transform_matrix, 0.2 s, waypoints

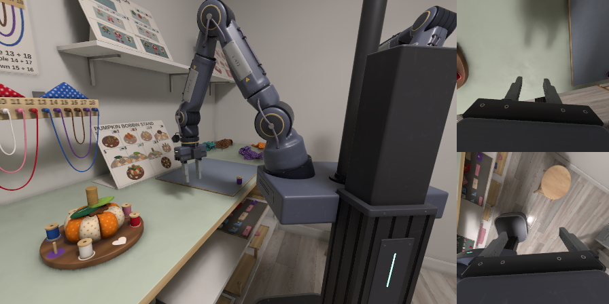R 408 -367 372, 0 0 -100, 0 -100 0, 110. L 172 464 102, -8 -7 -99, 60 -80 1, 44. Base. Camera -573 421 378, 97 -12 -23, -11 -99 3
right matrix: 1.000 0.000 -0.002 0.408 0.000 -1.000 -0.001 -0.367 -0.002 0.001 -1.000 0.372; gripper: 0.110
left matrix: 0.793 0.604 -0.076 0.172 0.600 -0.797 -0.068 0.464 -0.102 0.009 -0.995 0.102; gripper: 0.044
base: 0.000 0.000 0.000

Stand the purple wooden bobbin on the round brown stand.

right matrix: 1.000 0.000 -0.001 0.408 0.000 -1.000 0.000 -0.368 -0.001 0.000 -1.000 0.372
left matrix: 0.777 0.624 -0.084 0.212 0.619 -0.782 -0.079 0.423 -0.115 0.010 -0.993 0.098
